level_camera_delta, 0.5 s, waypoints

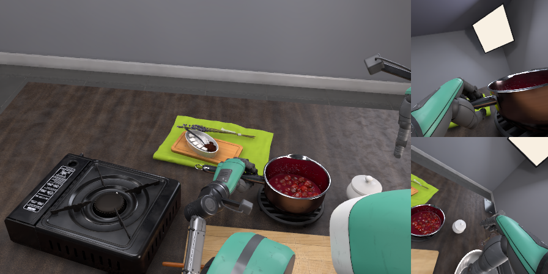R 404 481 679, 0 100 0, 44 0 90, 96, tips 15 -12 123, 21 106 124, 4 106 125, -13 107 122, -28 104 102. L 155 764 859, 57 64 51, -12 68 -72, 4, tips 15 -35 123, 23 -55 125, 5 -53 122, -12 -54 122, -27 -53 108. Camera 831, 2 59 80, 100 -4 0

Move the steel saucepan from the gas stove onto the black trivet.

R500500500 L500502500500500499536t500515502i498481501m499478502r500479500l499476501
